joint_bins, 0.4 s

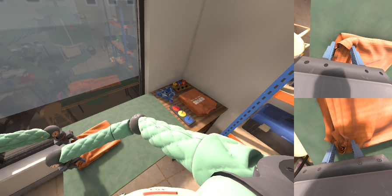R joints 54 -18 -105 73 -127 89 72, 449 414 31, 9 -17 -98, 45 -87 20, 46. L joints 76 68 -122 98 -98 37 60, 627 507 32, 9 -18 -98, 45 -87 20, 46. Torso joints 915. Base. Head -12 43. Camera 144 -5 879, 71 -15 -69, -20 -98 1

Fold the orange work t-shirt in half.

127 129 127 130 127 128 130 107 130 125 124 124 133 125 124 107 128 128 128 128 128 128
